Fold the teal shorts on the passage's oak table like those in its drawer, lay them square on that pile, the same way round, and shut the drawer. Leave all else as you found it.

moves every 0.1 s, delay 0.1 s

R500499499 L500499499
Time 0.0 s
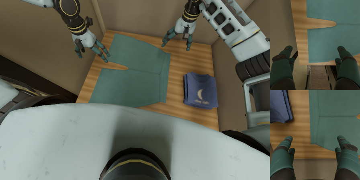C570 R551597349500600500402500520112t519434631i519566631m481566631r481434631e588556283 L446593327500600500598500480112t519566631i519434631m481434631r481566631e407492280 E512569

E508497
E530489
E561478
E596466
E624456
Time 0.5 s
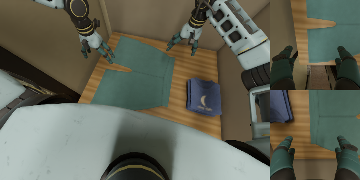C567 R567598339500600500406500534112t519434631i519566631m481566631r481434631e594557268 L460594332500600500594500466112t519566631i519434631m481434631r481566631e415493291 E520567

R500500498 E644449
E652446
E648447
E632453
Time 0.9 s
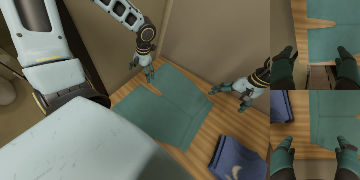C555 R615602277500600500440500580112t519434631i519566631m481566631r481434631e599561203 L523599332500600500560500420112t519566631i519434631m481434631r481566631e462497322 E553555

E606462
E570475
L499500499
hold
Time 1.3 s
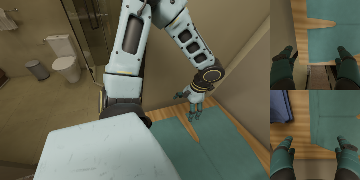C546 R625606220500600500480500598112t519434631i519566631m481566631r481434631e579565160 L564603308500600500520500402112t519566631i519434631m481434631r481566631e505501325 E578546

hold
hold
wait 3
E493501
E472503
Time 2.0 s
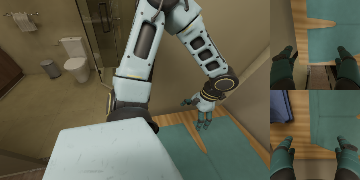C546 R625606216500600500483500599112t519434631i519566631m481566631r481434631e577566157 L567603306500600500517500401112t519566631i519434631m481434631r481566631e509501325 E580545

E442507
E409511
E379515
E356518
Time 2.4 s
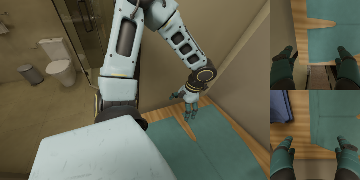C547 R623606248500600500459500591112t519434631i519566631m481566631r481434631e591565179 L545602321500600500541500409112t519566631i519434631m481434631r481566631e484500325 E566547

E342520
E339520
E346519
E363517
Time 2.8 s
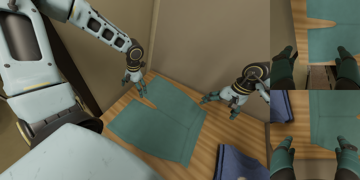C552 R584604321500600500412500548112t519434631i519566631m481566631r481434631e599563247 L477600332500600500588500452112t519566631i519434631m481434631r481566631e426498298 E529551

E389514
E422510
hold
hold
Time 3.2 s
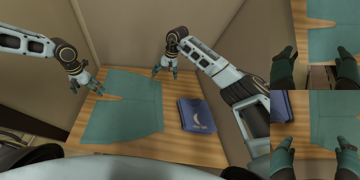C555 R532602351500600500400500504112t519434631i519566631m481566631r481434631e579561291 L432599313500600500600500496112t519566631i519434631m481434631r481566631e401497260 E502555

hold
hold
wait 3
B499500500
B494500500
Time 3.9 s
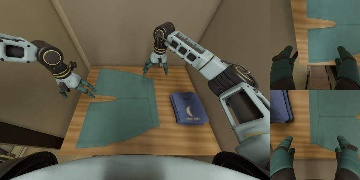C556 R527602352500600500400500500112t519434631i519566631m481566631r481434631e576561295 L428599311500600500600500500112t519566631i519434631m481434631r481566631e399497256 E500555

B485500500
B476500500
B467500500
B459500501
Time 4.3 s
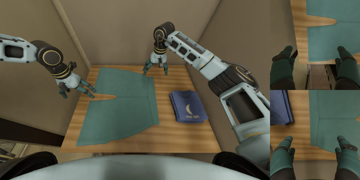C556 R527602351500600500400500500112t519434631i519566631m481566631r481434631e577561291 L428599310500600500600500500112t519566631i519434631m481434631r481566631e399497253 E500555

B451500501
B444500500
B439500500
B434500501
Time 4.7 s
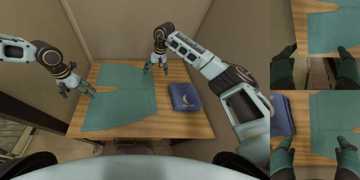C556 R527602352500600500400500500112t519434631i519566631m481566631r481434631e577561291 L428599310500600500600500500112t519566631i519434631m481434631r481566631e399497252 E500555

B431500501
B428500500
B426500500
B426500501
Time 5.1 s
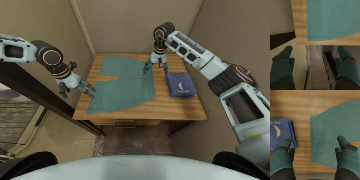C556 R527602352500600500400500500112t519434631i519566631m481566631r481434631e576561291 L428599310500600500600500500112t519566631i519434631m481434631r481566631e399497252 E500555

B427500501
B429500501
B432500500
B437500500
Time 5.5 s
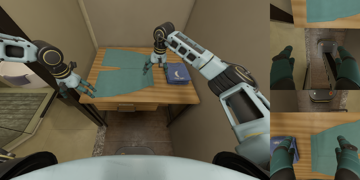C555 R527602352500600500400500500112t519434631i519566631m481566631r481434631e576561292 L428599311500600500600500500112t519566631i519434631m481434631r481566631e399497254 E500555

B443500500
B449500501
B456500501
B463500501
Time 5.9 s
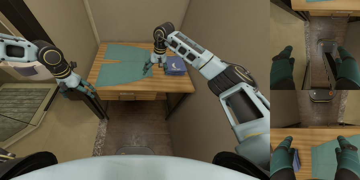C555 R527602353500600500400500500112t519434631i519566631m481566631r481434631e576561294 L428599311500600500600500500112t519566631i519434631m481434631r481566631e399497255 E500555

B472500500
B481500500
B490500500
hold
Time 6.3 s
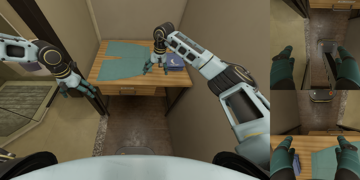C555 R527602353500600500400500500112t519434631i519566631m481566631r481434631e576561296 L428599311500600500600500500112t519566631i519434631m481434631r481566631e399497258 E500555

hold
hold
hold
hold
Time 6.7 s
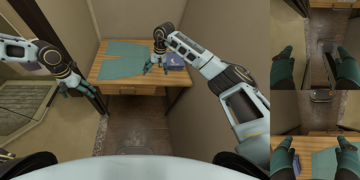C556 R527602352500600500400500500112t519434631i519566631m481566631r481434631e576561294 L428599311500600500600500500112t519566631i519434631m481434631r481566631e399497256 E500555

hold
hold
hold
hold
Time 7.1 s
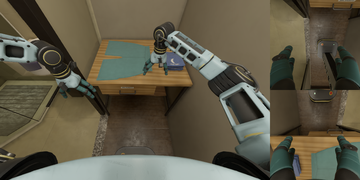C556 R527602352500600500400500500112t519434631i519566631m481566631r481434631e576561295 L428599311500600500600500500112t519566631i519434631m481434631r481566631e399497257 E500555

L500500499501499499500
L499501499501496496500
L497503501502492492500
L495507503504488486500
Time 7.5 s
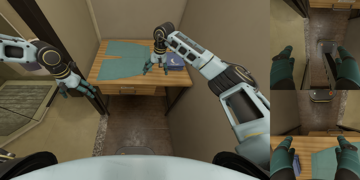C556 R527602352500600500400500500112t519434631i519566631m481566631r481434631e576561295 L428599311503600501600497502112t519566631i519434631m481434631r481566631e397498256 E500555

L494510504505484481500
L494514505506479477500
L496518505506475473500
L499523507507472469500
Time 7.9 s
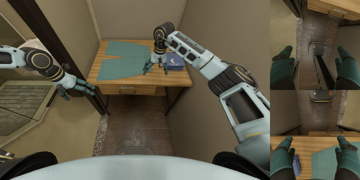C556 R527602352500600500400500500112t519434631i519566631m481566631r481434631e576561295 L427603313523597509595475520112t519566631i519434631m481434631r481566631e386507250 E500555

L503527509508470466500
L507531514509469465500
L509534519511468465500
L511538525513467467500
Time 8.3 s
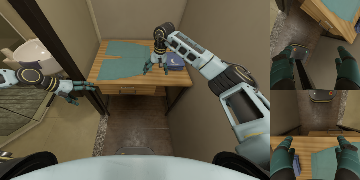C556 R527602352500600500400500500112t519434631i519566631m481566631r481434631e577561295 L428611317552580529567440545112t519566631i519434631m481434631r481566631e373528241 E500555

L514543529514466470500
L520549530514466474500
L529554527512467479500
L539556523510468484500e522596502
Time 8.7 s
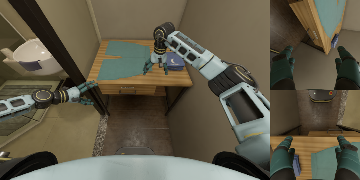C556 R527602352500600500400500500112t519434631i519566631m481566631r481434631e577561295 L433626328558554561523417551112t519566631i519434631m481434631r481566631e370560237 E500555

L548555518508471490500e533588510
L552556511505472496500e542582512
L552554505503474502500e548573514
L552549499501476507500e552564515
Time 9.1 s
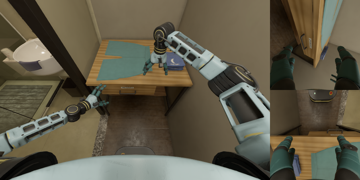C556 R527602352500600500400500500112t519434631i519566631m481566631r481434631e577561295 L448644335541541582495412547112t519566631i519434631m481434631r481566631e382588240 E500555

L551542494499479511500e554554515
L549534489497482513500e554544514
L545526486496486513500e550534513
L540518485495489512500e545526511
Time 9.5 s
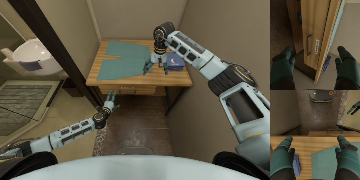C556 R527602352500600500400500500112t519434631i519566631m481566631r481434631e576561295 L463658333516545588494411546112t519566631i519434631m481434631r481566631e399604244 E500555

L534512485496492510500e537519509
L527507488497494508500
L518503491498497506500
hold
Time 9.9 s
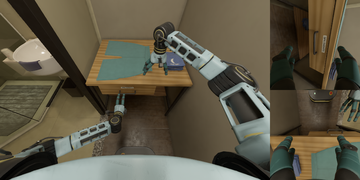C556 R527602352500600500400500500112t519434631i519566631m481566631r481434631e576561295 L474662329503549587500413549112t519566631i519434631m481434631r481566631e410610246 E500555

hold
hold
hold
hold
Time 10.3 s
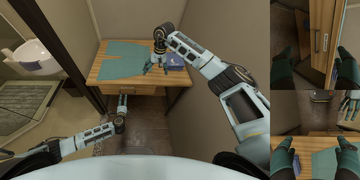C556 R527602352500600500400500500112t519434631i519566631m481566631r481434631e576561295 L476663328501550587501413550112t519566631i519434631m481434631r481566631e411610246 E500555

hold
hold
L500499498
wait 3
Lt500497500i500504500m500504500r500496500
L500501501t500488500i500512500m500512500r500488500
